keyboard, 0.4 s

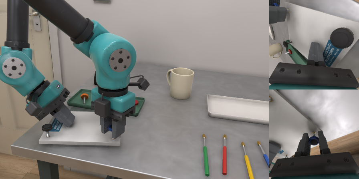R -42 346 524, 0 100 0, 82 0 -58, 24. L -167 361 585, 65 76 -1, -76 65 0, 0. Camera 396, 1 41 91, 100 -3 0

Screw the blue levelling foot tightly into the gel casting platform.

R> e12 x6
